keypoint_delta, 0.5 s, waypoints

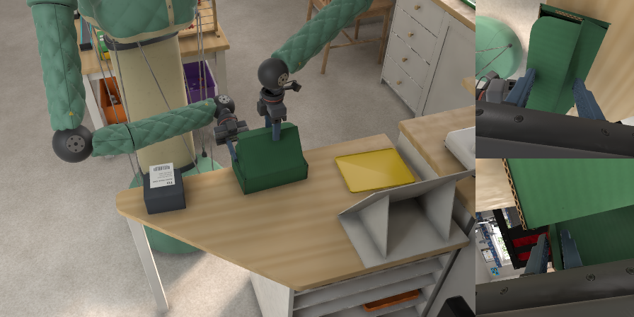R -40 973 1034, 27 26 -93, 96 -2 28, 20. L 66 899 1070, 0 100 0, 30 0 -95, 56. Camera 1068, -3 69 72, 100 5 0

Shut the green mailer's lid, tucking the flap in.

R495495515497500501498500500 L500501500499500503501501494
